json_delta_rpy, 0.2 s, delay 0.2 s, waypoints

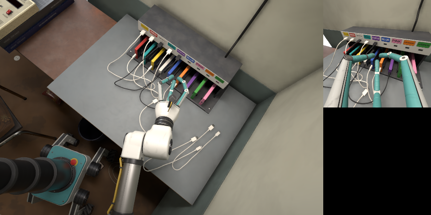R 534 -453 152, 93 9 -35, -11 -86 -50, 14, tips 0 -13 200, 12 7 199, -12 7 199. Base. Camera 180 -464 841, 32 3 -95, 33 -94 8

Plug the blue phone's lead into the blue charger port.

{"arm": {"position": {"x": -21.2, "y": 10.3, "z": -9.0}, "rotation": {"roll": -16.9, "pitch": 8.2, "yaw": 6.1}, "grip": 0.09, "thumb": {"thumb_x": 0.0, "thumb_y": -0.3, "thumb_z": 0.3}, "index": {"index_x": 0.6, "index_y": 0.3, "index_z": 0.0}, "middle": {"middle_x": -0.7, "middle_y": -0.4, "middle_z": 0.4}}, "base": {"forward": 0.1, "left": -0.6, "turn_left": 0.0}}
